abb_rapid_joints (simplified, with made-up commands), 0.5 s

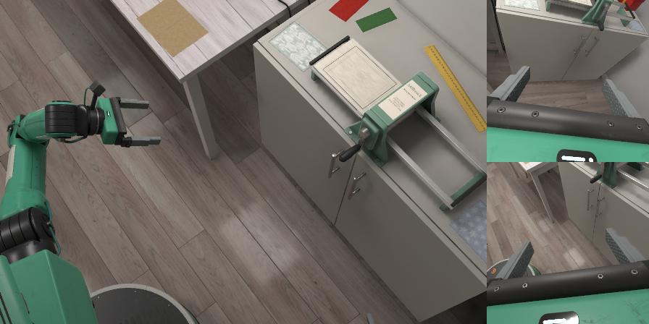R joints 67 42 -26 94 -76 88 -28, 630 -218 1072, 22 81 -54, 97 -25 1, 110. L joints 5 63 41 143 -106 89 40, 435 401 1024, 84 -13 -52, -5 -98 17, 110. Torso joints 461. Camera 483 -273 2151, 10 39 -92, 92 -40 -7
T_ROB_R: MoveAbsJ [67.1,41.9,-25.8,93.8,-76.3,88.5,-28.2], v10, fine, tool0;
T_ROB_R: g_MoveTo 110.0;
T_ROB_L: MoveAbsJ [4.5,63.4,40.6,143.3,-105.6,88.8,39.9], v10, fine, tool0;
T_ROB_L: g_MoveTo 110.0;
Set_torso [461.2];

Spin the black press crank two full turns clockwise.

T_ROB_L: MoveAbsJ [12.3,77.6,15.5,140.0,-114.4,72.5,55.8], v300, fine, tool0;
